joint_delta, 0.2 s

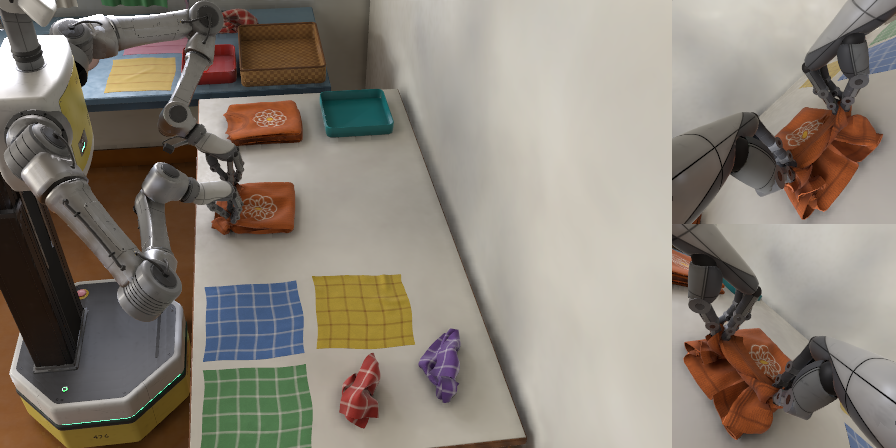R joints 42 53 -84 142 -8 -84 88, 474 -106 62, 25 7 -96, 93 24 26, 0, tips 17 42 134, 26 53 135, 7 54 136, -11 51 132. L joints 76 47 -116 137 -6 -75 114, 481 36 60, 24 -11 -97, -88 40 -26, 0, tips 17 -41 134, 26 -53 135, 8 -54 136, -11 -51 132. Torso joints 675. Base. Camera 544 -1497 1288, 11 73 -68, 99 -14 2

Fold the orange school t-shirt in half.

R475494483491458505506500t506544475i491474485m498485491r500500500 L480489485494471488507501t507456474i491526485m498515492 T501 B500500500
